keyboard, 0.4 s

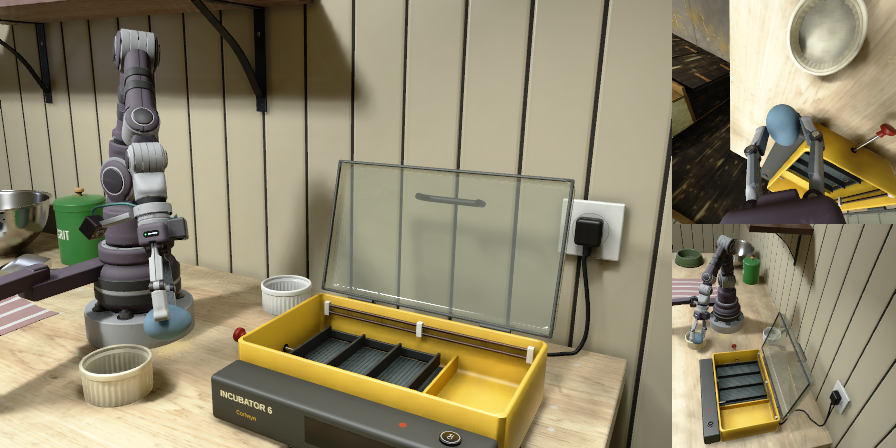R -207 274 671, 17 91 -38, -8 39 92, 42. Camera 405, 0 24 97, 100 0 0

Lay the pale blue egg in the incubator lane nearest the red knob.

> d82 r17 w6 k7 q22 j2 x5
